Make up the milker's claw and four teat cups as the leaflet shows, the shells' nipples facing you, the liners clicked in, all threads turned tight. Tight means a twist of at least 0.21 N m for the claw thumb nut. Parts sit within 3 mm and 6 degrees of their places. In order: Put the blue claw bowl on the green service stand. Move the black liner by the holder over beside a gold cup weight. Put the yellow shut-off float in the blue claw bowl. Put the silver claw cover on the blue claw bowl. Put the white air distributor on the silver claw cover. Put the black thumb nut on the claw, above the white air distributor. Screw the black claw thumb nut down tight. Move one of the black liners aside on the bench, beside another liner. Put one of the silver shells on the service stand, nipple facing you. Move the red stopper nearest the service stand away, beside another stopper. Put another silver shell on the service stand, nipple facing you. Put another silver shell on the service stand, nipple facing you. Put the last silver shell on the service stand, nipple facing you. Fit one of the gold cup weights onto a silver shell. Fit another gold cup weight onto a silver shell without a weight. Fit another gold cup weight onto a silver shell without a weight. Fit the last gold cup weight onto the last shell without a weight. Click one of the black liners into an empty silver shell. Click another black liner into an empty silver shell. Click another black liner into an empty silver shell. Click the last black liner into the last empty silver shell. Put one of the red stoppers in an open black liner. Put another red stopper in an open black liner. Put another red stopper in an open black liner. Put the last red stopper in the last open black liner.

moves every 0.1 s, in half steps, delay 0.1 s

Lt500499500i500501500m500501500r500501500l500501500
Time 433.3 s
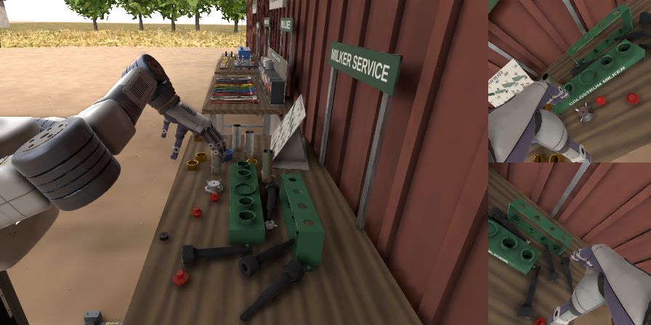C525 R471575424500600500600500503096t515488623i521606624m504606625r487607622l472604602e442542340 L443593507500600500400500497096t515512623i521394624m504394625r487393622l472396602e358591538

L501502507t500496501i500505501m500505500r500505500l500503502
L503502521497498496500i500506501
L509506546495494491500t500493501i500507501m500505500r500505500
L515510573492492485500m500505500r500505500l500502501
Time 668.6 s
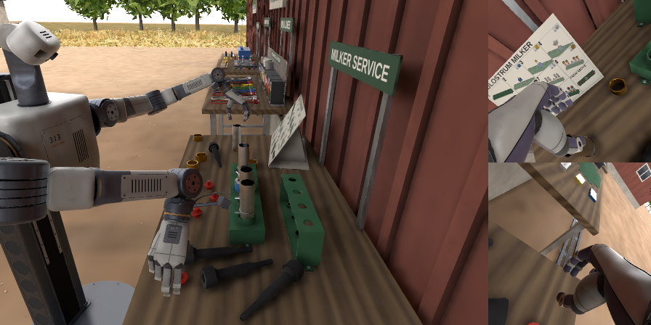C525 R462633377489599501496500400036t515521625i524572626m506572625r490540566l478539559e411557349 L493609611500600500403500524057t515489624i521417625m504417625r488417622l472415609e398585592

L495520553500512500500e541514484
L499526546500512500500
L500528529502508501500
L501528512502504501500
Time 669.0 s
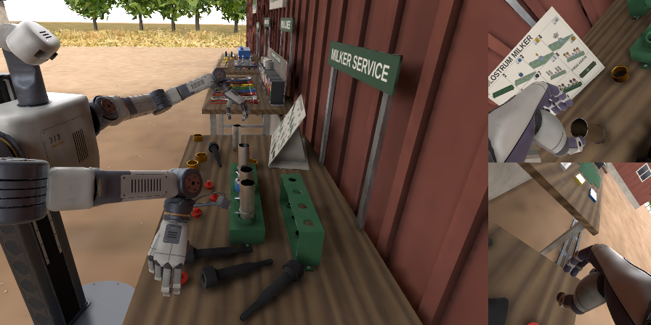C525 R462633377489599500496500400036t515521625i524572626m506572625r490540566l478539559e411557349 L492612622500600499405501532057t515489624i521417625m504417625r488417622l472415609e405585590

L498518504
L499508502
hold
hold
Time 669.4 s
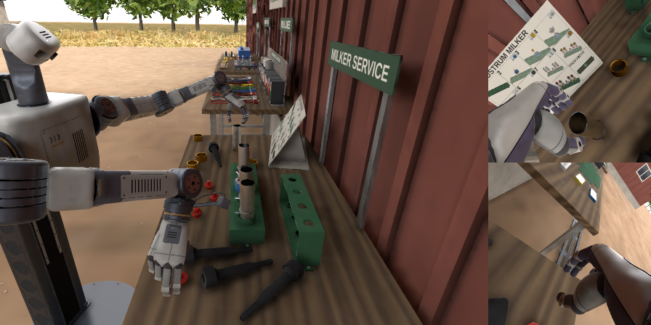C525 R462633377489599501496500400036t515521625i524572626m506572625r490540566l478539559e411557349 L492616624500600500406500534057t515489624i521417625m504417625r488417622l472415609e407586589

hold
L499510497500506500500
L499522497500512500500
L499538497500512500500
L501544498500510500500
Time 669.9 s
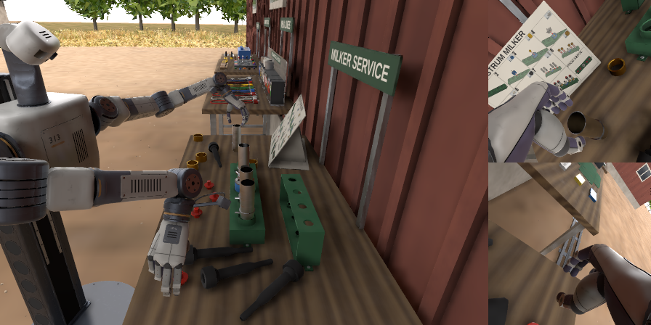C525 R462633377489599501496500400036t515521625i524572626m506572625r490540566l478539559e411557349 L492618623500600500407500538057t515489624i521417625m504417625r488417622l472415609e408587588

L500540500
L500528500
L500516500
hold
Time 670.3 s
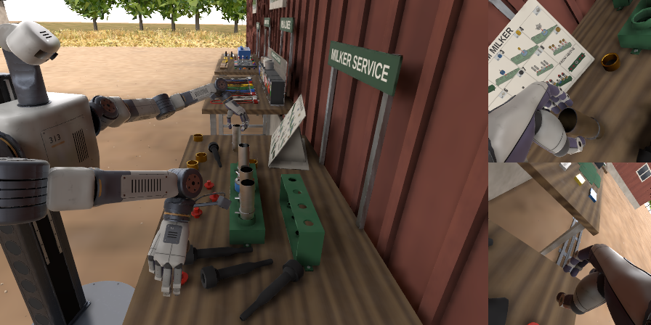C525 R462633377489599501496500400036t515521625i524572626m506572625r490540566l478539559e411557349 L492626623500600500409500542057t515489624i521417625m504417625r488417622l472415609e408590588

hold
Lt500493500i500506500m500506500r500506500l500505500
Lt500487500i500512500m500512500r500512500l500511500
Li500512500m500512500r500512500l500511500
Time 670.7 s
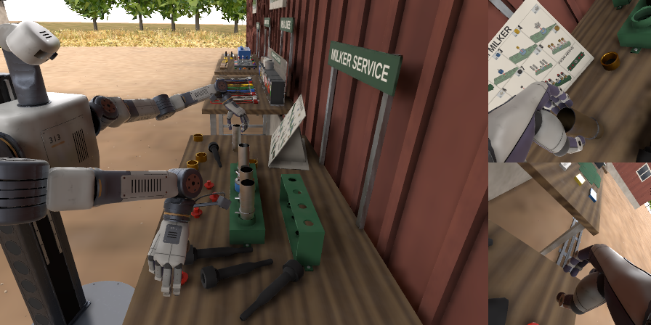C525 R462633377489599501496500400036t515521625i524572626m506572625r490540566l478539559e411557349 L492627623500600500409500542051t515486624i521420625m504420625r488420622l472418609e408590587

Lt500489500i500512500m500512500r500512499l500511500
Lt500497499i500501499m500500499r500503499l500503500
Lt501485496i500505498m500501498
Lt502473492i500509497m500503497r500498500
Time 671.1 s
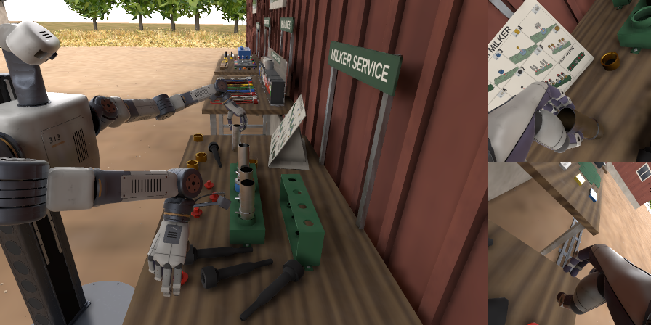C525 R462633377489599501496500400036t515521625i524572626m506572625r490540566l478539559e411557349 L492627623500600500409500542039t515481625i521428625m504427626r488431621l472429609e408590587

Lt502474493i500512497m500506498
Lt502475493i499516496m500511497r500502500l500502500
Lt501484497i499513498m500510498
Li499512498
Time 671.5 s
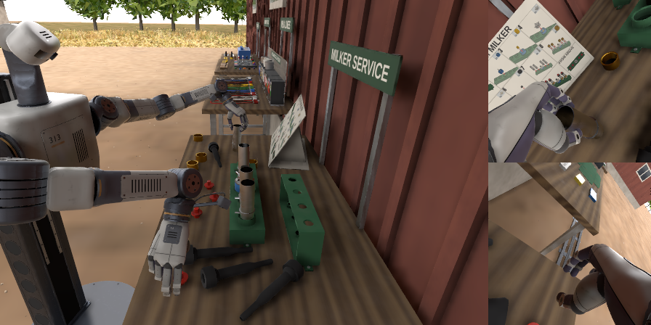C525 R462633377489599501496500400036t515521625i524572626m506572625r490540566l478539559e411557349 L492627623500600500409500542036t516477624i521427625m503425625r488431621l472429609e408590587

Lm501508498
Lt501482496i500510498
hold
L500492500
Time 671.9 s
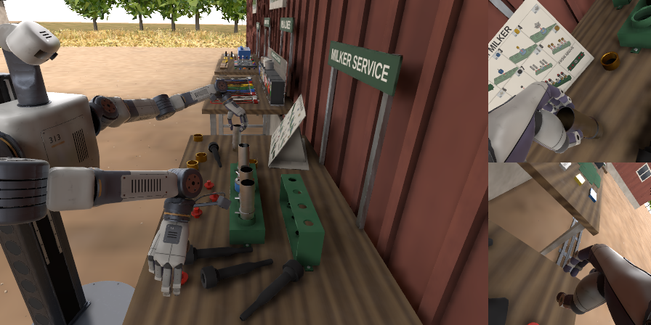C525 R462633377489599501496500400036t515521625i524572626m506572625r490540566l478539559e411557349 L492627623500600500409500542037t515479624i521428625m504427625r488432621l472430609e408590587

L500480500
L499456497500498500500t501480495i499511498
L500432491500494500500t501481495i499510498
L500430487500488500500t501478494i499511497
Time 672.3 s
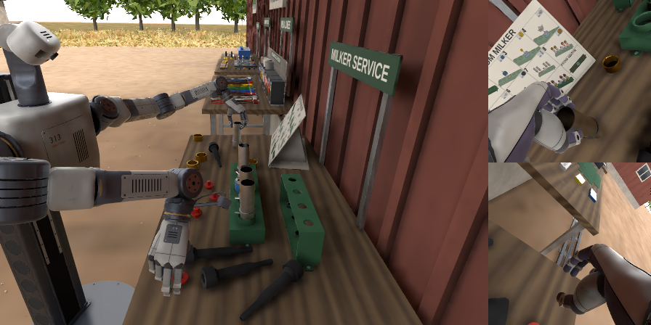C525 R462633377489599500496500400036t515521625i524572626m506572625r490540566l478539559e411557349 L492621623500600500409500541037t515479624i521428625m504427625r488432621l472430609e408589588

L501454478500480500500t502476493i499513497m500509498
L503480470500476500500t502473492i499515496e453494520
L504492467500476500500t502474492m501510497e456504515
L504490467498476499500e467510509
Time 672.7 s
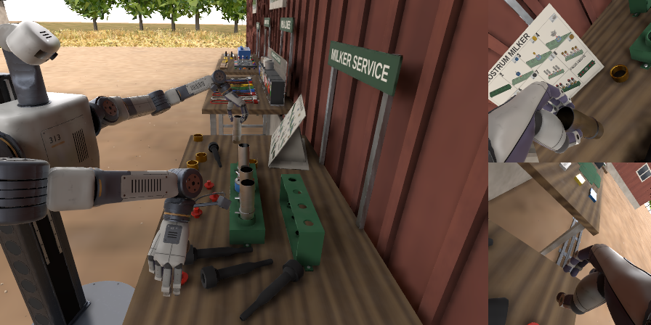C525 R462633377489599501496500400036t515521625i524572626m506572625r490540566l478539559e411557349 L492614618499600500404499528036t515478624i521427625m503426626r488432621l472430609e402586591

L505488456498466499500
L506486441500452500500
L505482432500442500500
L507480428500440500500
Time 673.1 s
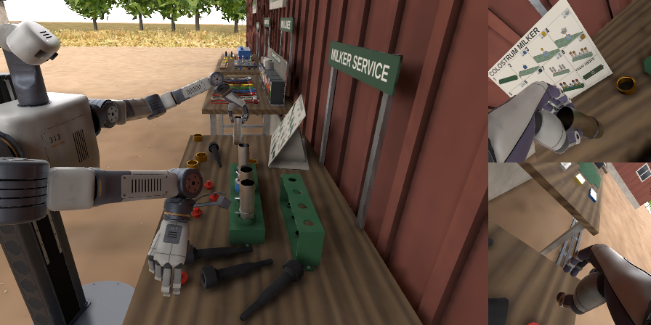C525 R462633377489599500496500400036t515521625i524572626m506572625r490540566l478539559e411557349 L494611608500600500400500501036t515478624i521427625m504426625r488432621l472430609e397591592

L508480426498440499500
L508482426500440500500
L510480427500440500500
L509480429498440499500
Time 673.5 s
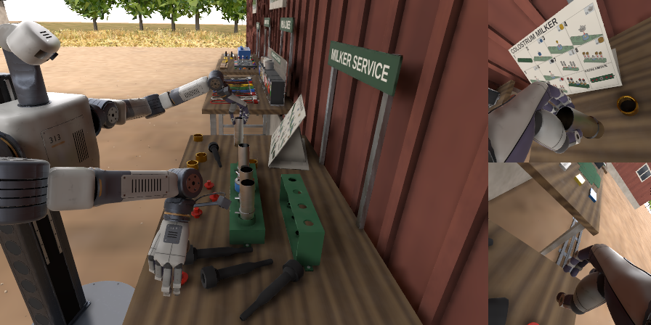C525 R462633377489599500496500400036t515521625i524572626m506572625r490540566l478539559e411557349 L495608594500600501408500460036t515478624i521427625m504426625r488432621l472430609e396590592

L506482430498440499500e519324493
L504482429498438499500e537316469
L509484425498440499500e560350446
L510482425498438499500
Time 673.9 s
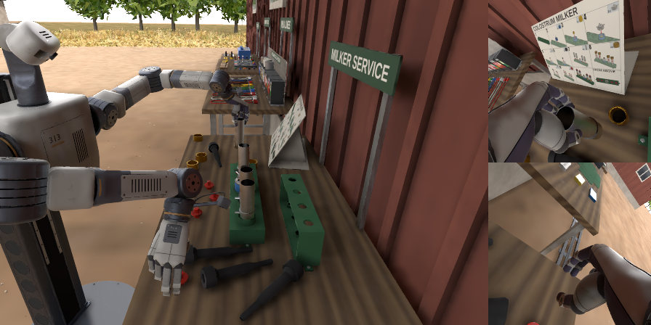C525 R461633377489599500496500400036t515521625i524572626m506572625r490540566l478539559e411557349 L497605579500600500433500426036t515478624i521427625m504426625r488432621l472430609e400560591

L510482425500438500500
L510480427500440500500
L508480426500440500500
L509482429498440499500
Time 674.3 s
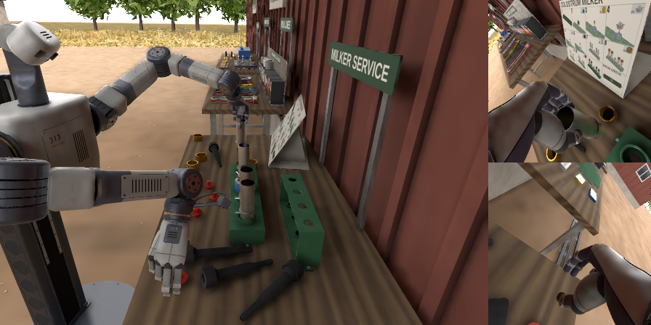C525 R462633377489599500496500400036t515521625i524572626m506572625r490540566l478539559e411557349 L499602564500600500469500405036t515478624i521427625m504426625r488432621l472430609e414539576

L510482427500440500500
L509482429500440500500
L506496435500446500500
L506514445499456502500
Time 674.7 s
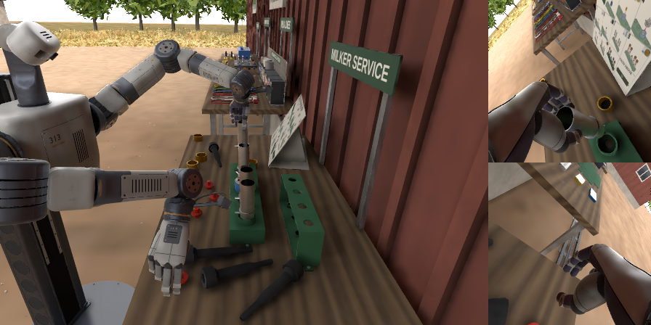C525 R462633377489599500496500400036t515521625i524572626m506572625r490540566l478539559e411557349 L501598550500600500511500401036t515478624i521427625m504426625r488432621l472430609e428532559

L503528466499472502500
L501532487500488500500
L500522500
hold
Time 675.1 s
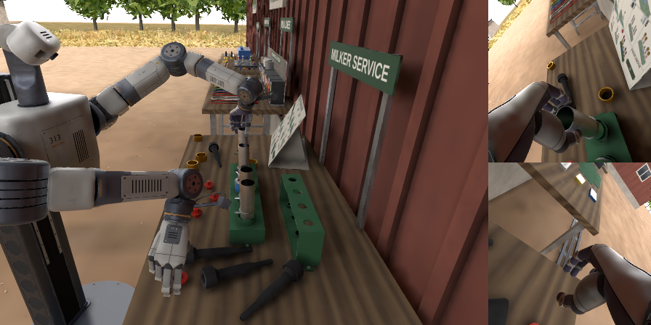C525 R462633377489599500496500400036t515521625i524572626m506572625r490540566l478539559e411557349 L501604544499600500528501404036t515478624i521427625m504426625r488432621l472430609e435534551

hold
hold
L501506498499498502500
L501512498500498504500
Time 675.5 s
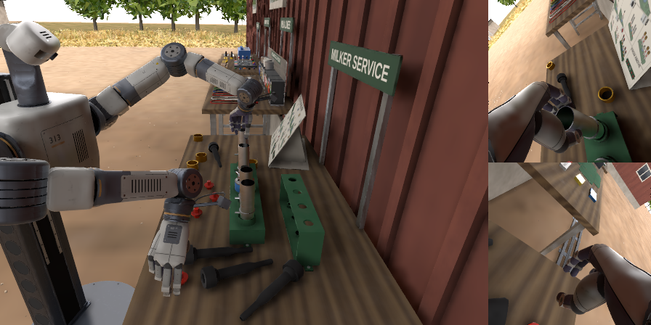C525 R462633377489599501496500400036t515521625i524572626m506572625r490540566l478539559e411557349 L501605544500600500528500404036t515478624i521427625m504426625r488432621l472430609e436534551

L501518498
L501518498
L500520500
L498520499
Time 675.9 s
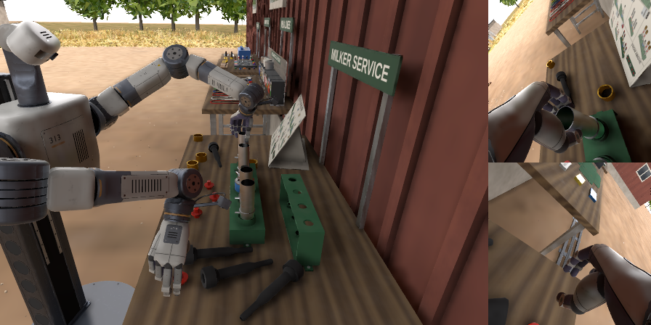C525 R462633377489599501496500400036t515521625i524572626m506572625r490540566l478539559e411557349 L502609543498600500529501404036t515478624i521427625m504426625r488432621l472430609e437536550

L498520499
L500516500
L500508500
L500502500
